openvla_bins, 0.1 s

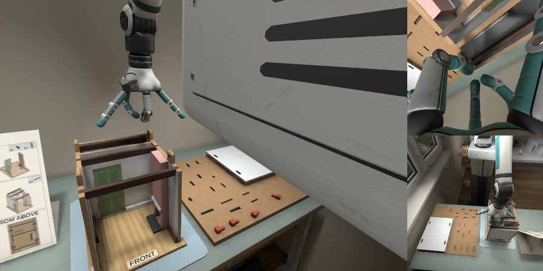R -182 -47 597, -10 91 41, -52 -40 76, 19, tips 0 -18 133, 113 -36 129, 10 14 132, -11 15 133, -113 -37 129. Base. Camera 469, 5 -93 -36

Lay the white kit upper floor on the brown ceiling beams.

146 124 133 127 128 127 31 128 128 128 128 128 128 128 128 128 128 128 128 128 128 128 128 128 128
